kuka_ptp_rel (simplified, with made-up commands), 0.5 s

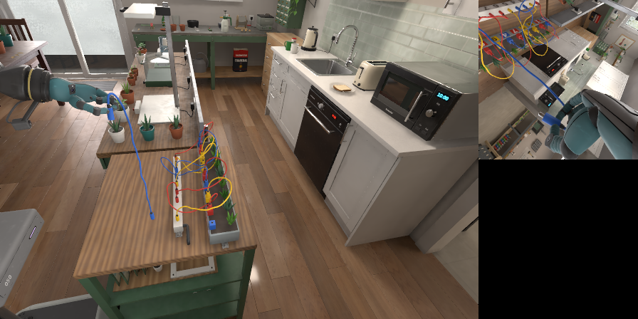R joints -17 -10 -7 92 -7 26 -81, 549 43 1341, 82 -50 -28, 48 87 -15, 2, tips 15 28 90, 15 47 91, 5 38 52. Torso joints 562. Base. Camera 698 -467 1595, 21 75 -63, 97 -22 6

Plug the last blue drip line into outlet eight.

PTP_REL {A1 -0.03, A2 -0.02, A3 -0.09, A4 0.01, A5 0.12, A6 -0.01, A7 -0.13}
GRIP(0.0)
SET_base({forward 2.2, left 149.5, turn_left -0.08})
